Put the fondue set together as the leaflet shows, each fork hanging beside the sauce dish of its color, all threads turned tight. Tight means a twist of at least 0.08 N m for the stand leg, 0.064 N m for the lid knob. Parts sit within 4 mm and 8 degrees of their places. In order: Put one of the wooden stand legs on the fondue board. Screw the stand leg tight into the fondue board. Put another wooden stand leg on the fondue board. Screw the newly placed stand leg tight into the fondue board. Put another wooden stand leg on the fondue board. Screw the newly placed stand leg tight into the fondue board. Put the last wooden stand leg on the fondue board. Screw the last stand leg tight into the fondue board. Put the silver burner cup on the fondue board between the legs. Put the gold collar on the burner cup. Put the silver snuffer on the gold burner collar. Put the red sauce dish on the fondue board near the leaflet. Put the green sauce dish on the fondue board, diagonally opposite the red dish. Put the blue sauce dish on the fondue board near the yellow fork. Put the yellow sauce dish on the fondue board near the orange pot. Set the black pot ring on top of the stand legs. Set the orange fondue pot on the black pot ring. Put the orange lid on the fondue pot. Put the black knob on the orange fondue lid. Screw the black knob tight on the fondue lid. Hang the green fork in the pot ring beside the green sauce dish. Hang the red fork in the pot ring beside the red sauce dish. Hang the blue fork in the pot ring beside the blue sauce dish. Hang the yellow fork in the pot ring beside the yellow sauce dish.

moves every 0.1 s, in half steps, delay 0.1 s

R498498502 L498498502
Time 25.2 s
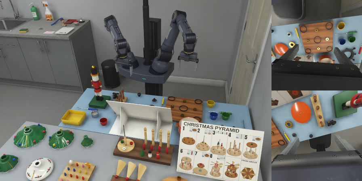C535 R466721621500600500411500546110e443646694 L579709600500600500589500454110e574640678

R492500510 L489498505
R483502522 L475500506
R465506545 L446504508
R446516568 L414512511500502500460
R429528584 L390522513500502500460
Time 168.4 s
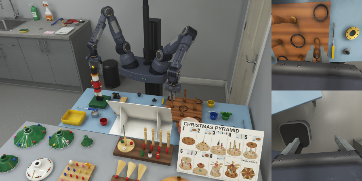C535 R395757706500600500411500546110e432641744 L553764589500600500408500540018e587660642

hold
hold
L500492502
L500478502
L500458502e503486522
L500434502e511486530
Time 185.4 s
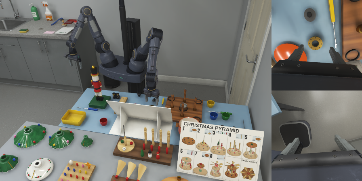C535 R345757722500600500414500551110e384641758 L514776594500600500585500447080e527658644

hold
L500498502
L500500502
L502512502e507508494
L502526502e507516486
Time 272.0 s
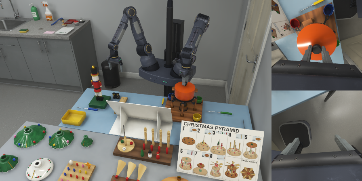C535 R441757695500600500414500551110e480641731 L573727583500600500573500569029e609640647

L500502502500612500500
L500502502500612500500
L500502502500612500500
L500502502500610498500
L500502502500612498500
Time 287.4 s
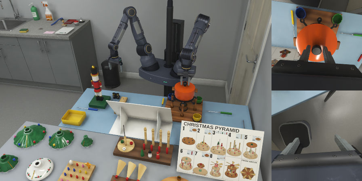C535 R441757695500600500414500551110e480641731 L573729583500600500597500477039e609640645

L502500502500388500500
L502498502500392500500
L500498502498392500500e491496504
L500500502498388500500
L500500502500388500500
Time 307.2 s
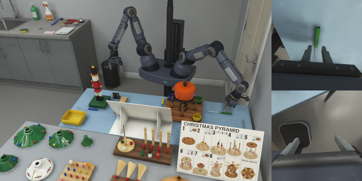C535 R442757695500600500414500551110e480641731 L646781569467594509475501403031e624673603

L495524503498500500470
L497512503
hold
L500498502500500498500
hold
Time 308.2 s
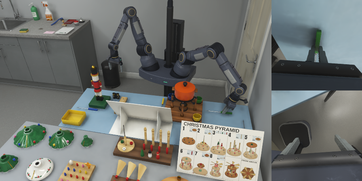C535 R442757695500600500414500551110e480641731 L645786569467594508476500403011e624676602

L494438501499444496500e476446532
L491426504502420489500
L487422507504406483500
L484426512508404480500
L482430518514406480500e432436554
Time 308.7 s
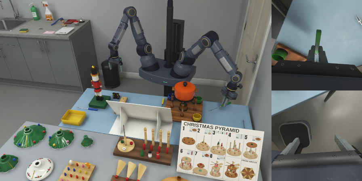C535 R442757695500600500414500551110e480641731 L642768570478597490543500410011e616659613

L478434521518406482500e428450545
L473434525519406485500e427462539
L468434530518404490500e425472533
L462430533517396494500e423480532
L458432534518394500500e421490522
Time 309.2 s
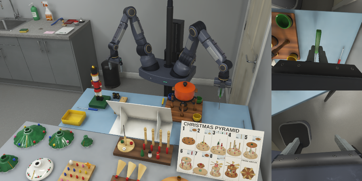C535 R441757695500600500414500551110e480641731 L635750576499600496598500479011e597646626

L455434535519396504500e420502510
L451436536529402512500
L449442536542410523500
L447446537550416538500
L444446533551418552500
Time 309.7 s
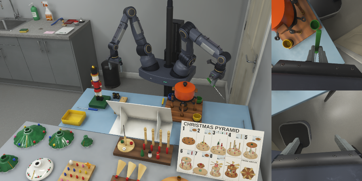C535 R441757695500600500414500551110e480641731 L622733586483597519576501565011e581647627

L441446530543420564500
L442446523532424571500e595484520
L441446520521422573500e625460581
L443446519510418570500e619454627
L450456515502428553500e617466656
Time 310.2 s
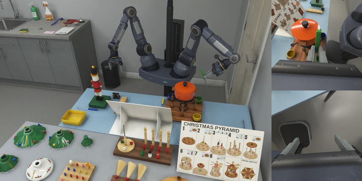C535 R442757695500600500414500551110e480641731 L607721592424564513518501598011e601645629

L465478510499452531500e625494664
L479494507498466517500e612518643
L484496504496468511500e575524616
L485496505496470509500
L485502505495472507500
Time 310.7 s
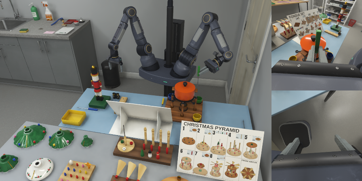C535 R442757695500600500414500551110e480641731 L598715595412537470468499595011e629644667

L489512505497472505500
L494512501500480502500
L498506500500492500500
hold
hold
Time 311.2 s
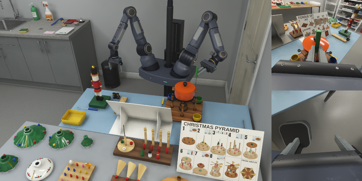C535 R442757695500600500414500551110e480641731 L595717595417534455452500588011e632646679

hold
L500500502
hold
L502504502
L502510502
L502512500
L502510500
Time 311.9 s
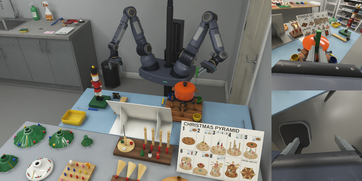C535 R442757695500600500414500551110e480641731 L596719595417534455452500588011e632646678

L500506500
L500506502
L500506502
L500504500
L500504500
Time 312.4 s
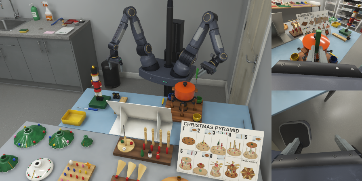C535 R442757695500600500414500551110e480641731 L596721595417534455453500588011e632645675

L500504500
L500504502
L500506502
L500506500
L500504500
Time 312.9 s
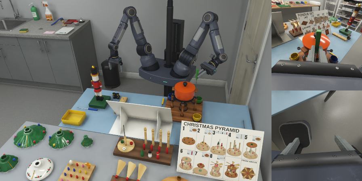C535 R442757695500600500414500551110e480641731 L596722595417534455453500588011e632645673

hold
hold
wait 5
L500512500
L500526500500498500500e506502474
L500542500e532518480
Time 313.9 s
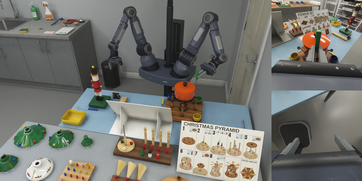C535 R442757695500600500414500551110e480641731 L596723595417534455452500588011e632645671

L502554502e564538492
L502564502
L502572500
L500564500
L498550502
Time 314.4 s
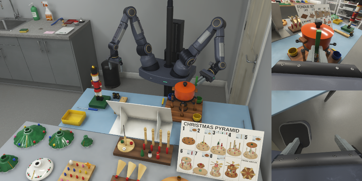C535 R442757695500600500414500551110e480641731 L596737595417533455452500588011e649657668

L498532502
L500522500
L500510500
L500504502
hold
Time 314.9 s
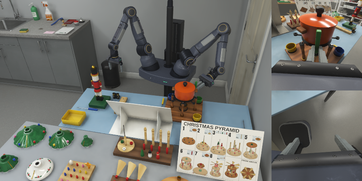C535 R442757695500600500414500551110e480641731 L596748595418534455452500588011e658666667

hold
L502498502500500500516
hold
hold
hold
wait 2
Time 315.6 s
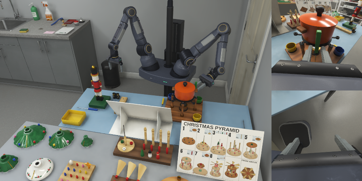C535 R442757695500600500414500551110e480641731 L596748595418534455452500588027e658666667

L498500500
L505496503
L517492511
L533486519
L545480525
L550476523503498493500e449452509
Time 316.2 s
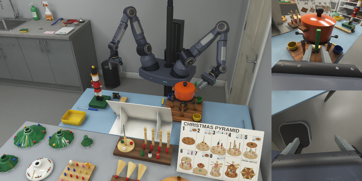C535 R442757695500600500414500551110e480641731 L601746598418534455452500588027e656663669

L548476514507492484503e424434492
L539476491509488477500e412430473
L532476470511488475500e403436452
L519484457513488477500e404448438
L507494451514488478500e407462433
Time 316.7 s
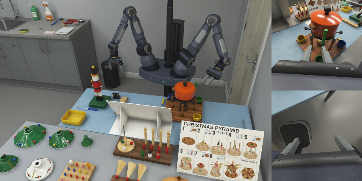C535 R442757695500600500414500551110e480641731 L613740596429552452445502583030e635647665

L501502451512488479500e397474415
L502506452510488479500e384484403
L502504444513486477500e385494419
L501510432518482471500
L500512434518484471500
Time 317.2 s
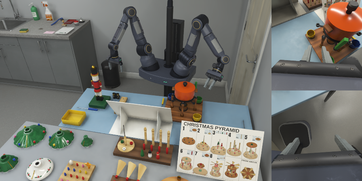C535 R441757695500600500414500551110e480641731 L613741581449572453435504576030e605640643

L502508452512488479500
L503504475506492488500
hold
L502498500
hold
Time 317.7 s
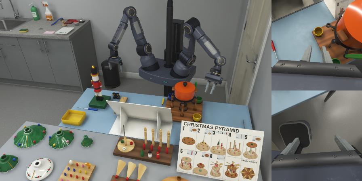C535 R441757695500600500414500551110e480641731 L613743572463582456430508571030e589642634

hold
B501501504
B505506516
L502500502 B511513534
B516520550
B518523558
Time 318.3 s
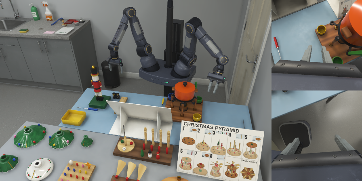C535 R443757687500600499411501546110e480641724 L621742572466582453427508568030e594642633

B518523558
B516521554
B512516541
B507509524
hold
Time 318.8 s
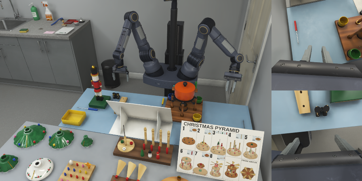C535 R456757650500600500404500528110e484641695 L652743574475582448415507552030e614642628

hold
hold
hold
hold
hold
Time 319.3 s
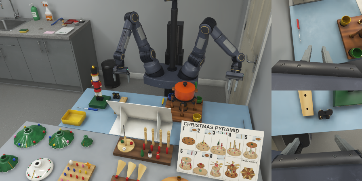C535 R456757649500600500404500527110e484641694 L654743575476582447414508551030e615642628

hold
L502502489502498498500
L506506472507496494500
L510520446512492491500
L515536423518490488500
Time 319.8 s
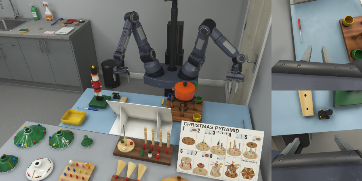C535 R456757649500600500404500527110e484641694 L655744570480584450413508549030e613643626

L518552408523486485500e449570393
L517560404525484482500e444588390
L516566400525484482500e449604393
L519566403525486482500e462612406
L519566401527486484500e477622415
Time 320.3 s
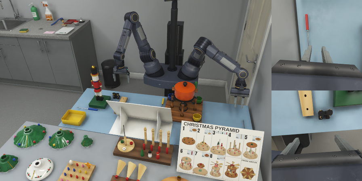C535 R456757649500600500404500527110e484641694 L659760544498595469409511540030e601663599

L517562402525484484500e493626426
L516552406524486486500e511624440
L514542417522488487500
L510524442514490491500
L506510462507494494500
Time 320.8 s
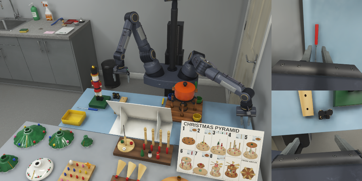C535 R456757649500600500404500527110e485641694 L663774520513599493406515531030e602696580

L504500483503498497500
L501498496
hold
L500496502498500500500
hold
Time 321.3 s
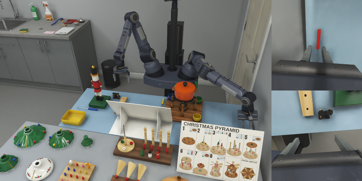C535 R456757649500600500404500527110e485641694 L664775516515599496406516530030e606702578

hold
Le509484504
Le520472506
L500498502e526466508
Le529466510
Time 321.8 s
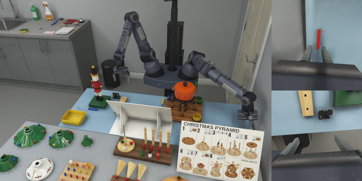C535 R456757649500600500404500527110e485641694 L664775516515599495406516530030e608699579

Le531470509
Le531476509
Le533476511
Le533480511
Le533482511
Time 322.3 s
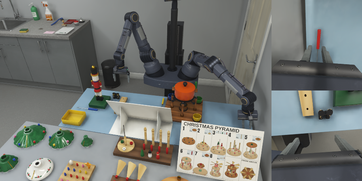C535 R456757649500600500404500527110e485641694 L664775516515599495406516530030e617690582

Le535486511
Le535488511
hold
hold
hold
